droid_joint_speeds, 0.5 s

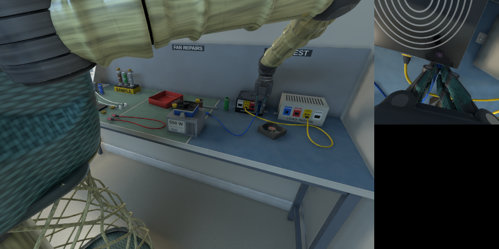R joints 101 37 50 77 109 61 18, 873 -319 909, -1 0 -100, 24 -97 0, 13. Torso joints 759. Base. Camera -28 -564 1318, 67 54 -50, 62 -78 -2

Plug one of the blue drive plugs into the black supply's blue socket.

[-0.02, -0.03, 0.02, -0.06, 0.02, 0.02, -0.03, 0.94, 0.000, 0.000, 0.000, 0.000]
